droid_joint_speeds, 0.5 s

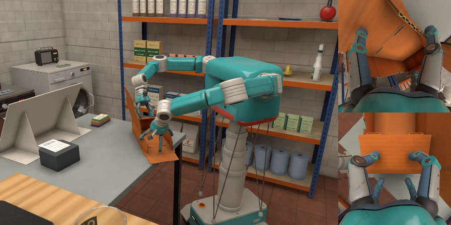R joints 81 52 -80 87 115 -53 91, 532 -108 879, 4 57 -82, 66 -63 -41, 80, tips 0 -48 123, 45 0 122, 0 46 123, -46 0 123. L joints 92 46 -100 75 -39 49 20, 549 110 860, -3 -58 -82, 100 -6 0, 126, tips 0 78 121, 73 0 123, 0 -77 121, -71 0 124. Torso joints 376. Base. Camera 976 1266 1424, -37 -87 -34, -92 39 2

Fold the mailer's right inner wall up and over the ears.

[0.35, -0.36, -0.29, -0.22, -0.27, -0.43, 0.38, 0.55, 0.000, 0.023, -0.002, -0.025, 0.000, 0.000, 0.000, -0.025, 0.000, 0.026, 0.000, 0.000, 0.00, 0.00, 0.00, 0.00, 0.00, 0.00, 0.00, 0.00, 0.000, 0.000, 0.000, 0.000, 0.000, 0.000, 0.000, 0.000, 0.000, 0.000, 0.000, 0.000, 0.000, 0.000, 0.000, 0.000]
